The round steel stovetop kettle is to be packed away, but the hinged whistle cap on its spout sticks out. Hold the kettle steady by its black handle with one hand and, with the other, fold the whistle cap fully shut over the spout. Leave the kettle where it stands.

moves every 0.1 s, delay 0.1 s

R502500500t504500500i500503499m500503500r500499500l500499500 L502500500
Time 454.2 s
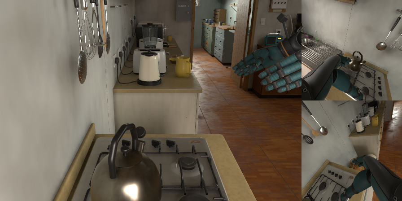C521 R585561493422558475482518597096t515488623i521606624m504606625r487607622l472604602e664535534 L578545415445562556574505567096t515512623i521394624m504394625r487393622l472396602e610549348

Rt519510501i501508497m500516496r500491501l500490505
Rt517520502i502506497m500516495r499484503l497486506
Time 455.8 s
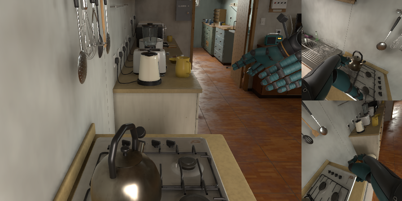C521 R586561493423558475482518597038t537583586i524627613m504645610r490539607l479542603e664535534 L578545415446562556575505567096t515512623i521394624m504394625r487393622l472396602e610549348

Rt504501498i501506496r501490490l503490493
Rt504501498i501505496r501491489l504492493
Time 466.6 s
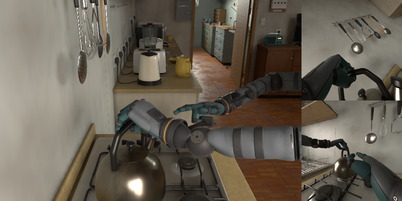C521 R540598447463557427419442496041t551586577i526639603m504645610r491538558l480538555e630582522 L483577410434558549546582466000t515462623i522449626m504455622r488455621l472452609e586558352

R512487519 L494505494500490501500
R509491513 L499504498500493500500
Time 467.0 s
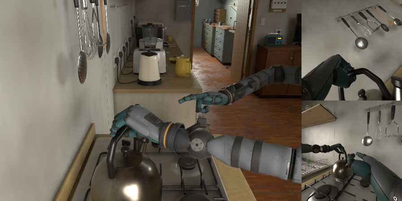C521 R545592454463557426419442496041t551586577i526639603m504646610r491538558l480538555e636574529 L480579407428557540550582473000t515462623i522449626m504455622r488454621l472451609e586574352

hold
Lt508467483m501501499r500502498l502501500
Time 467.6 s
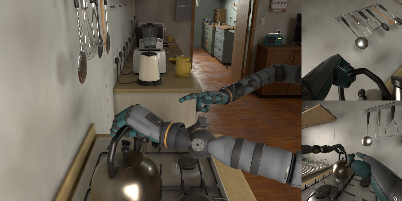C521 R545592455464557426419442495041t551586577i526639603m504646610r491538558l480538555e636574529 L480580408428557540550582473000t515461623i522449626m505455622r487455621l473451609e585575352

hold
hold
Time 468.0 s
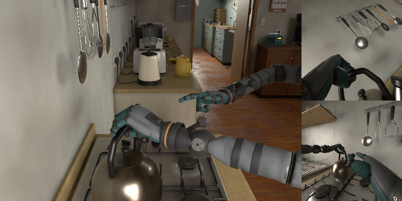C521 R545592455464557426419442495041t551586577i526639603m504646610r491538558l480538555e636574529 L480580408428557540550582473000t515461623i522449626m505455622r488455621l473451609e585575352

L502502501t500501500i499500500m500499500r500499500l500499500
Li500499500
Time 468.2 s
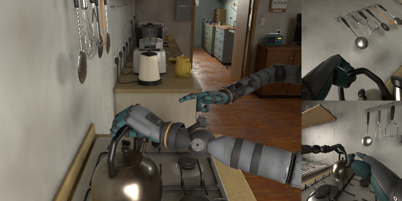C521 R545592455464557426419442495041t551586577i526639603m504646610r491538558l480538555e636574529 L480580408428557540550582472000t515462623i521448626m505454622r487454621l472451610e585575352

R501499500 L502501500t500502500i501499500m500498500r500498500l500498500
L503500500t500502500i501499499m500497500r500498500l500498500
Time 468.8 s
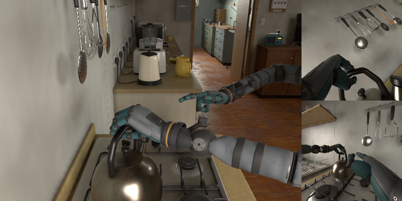C521 R545592455464557426419442495041t551586577i526639603m504646610r491538558l480538555e636574529 L481579407428557540550582472019t515472623i522435626m505441623r487442621l472438610e587574351

L521486490t500519501i499483500m499478502r500476500l500481500
L530482485t500519500i500482500m499483501r501485500l499480499
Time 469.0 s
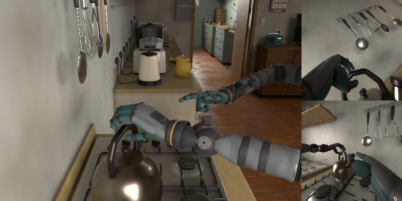C521 R545592455464557426419442495041t551586577i526639603m504646610r491538558l480538555e636574529 L484577406428557540550582473036t515481624i521429625m504430625r486428622l472428610e588573350

L535480483t500518500i500482500m500482500r502485500l500481498
L535481483t500511500r501488500
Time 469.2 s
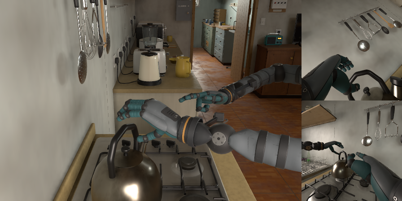C521 R545592455464557426419442495041t551586577i526639603m504646610r491538558l480538555e636574529 L493572400428557539550582473065t515495624i521414626m504416625r487416622l471412609e599564347

L532484486t500504500
R501500500 L525487489t500499500m500497500
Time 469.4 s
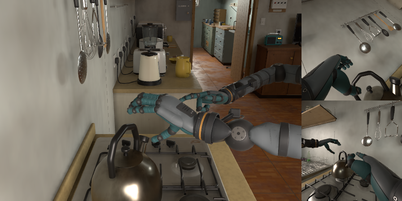C521 R545592455464557426419442495041t551586577i526639603m504646610r491538558l480538555e636574529 L498569398428557539550582473076t515500624i521409626m504410625r488410622l472407608e603559347

L518490492
L510495496
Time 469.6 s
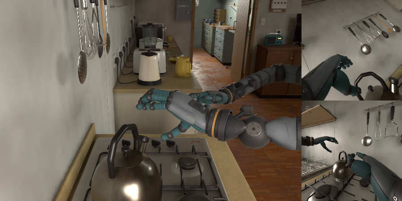C521 R545592455464557426419442495041t551586577i526639603m504646610r491538558l480538555e636574529 L504566395428557540550582473076t515499624i521408626m504408625r488408622l472407608e612551348

hold
hold
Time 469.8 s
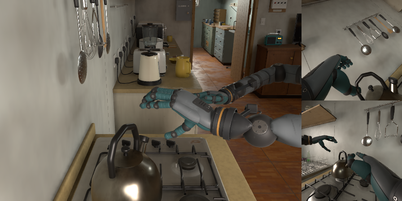C521 R545592455464557426419442495041t551586577i526639603m504646610r491538558l480538555e636574529 L504566395428557540550582472075t515499624i521408626m504408625r488408622l472407608e612550348

hold
hold
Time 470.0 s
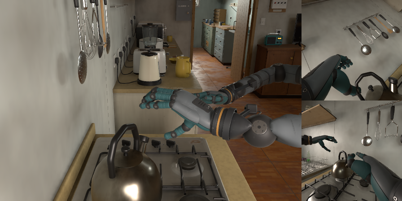C521 R545592455464557426419442495041t551586577i526639603m504646610r491538558l480538555e636574529 L504566395428557540550582472075t515499624i521408626m504408625r488408622l472407608e612550348

R502499500 L503499499
hold
hold
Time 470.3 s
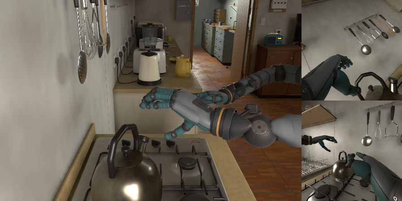C521 R545592455464557426419442495041t551586577i526639603m504646610r491538558l480538555e636574529 L504566395428557540550582472075t515499624i521408626m504408625r488408622l472407608e612550348

hold
hold
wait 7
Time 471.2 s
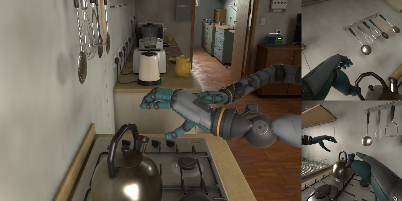C521 R545592455464557426419442495041t551586577i526639603m504646610r491538558l480538555e636574529 L504566395428557540550582472075t515499624i521408626m504408625r488408622l472407608e612550348

hold
hold
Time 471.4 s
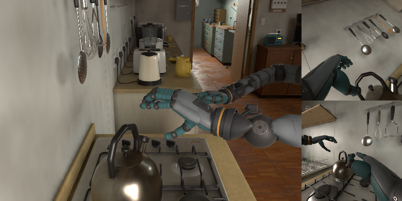C521 R545592455464557426419442495041t551586577i526639603m504646610r491538558l480538555e636574529 L504566395428557540550582472075t515499624i521408626m504408625r488408622l472407608e612550348

hold
hold
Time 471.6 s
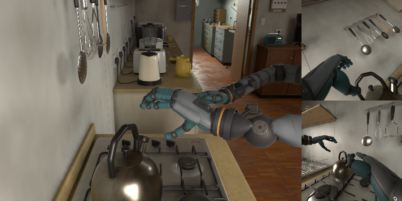C521 R545592455464557426419442495041t551586577i526639603m504646610r491538558l480538555e636574529 L504566395428557540550582472075t515499624i521408626m504408625r488408622l472407608e612550348

done
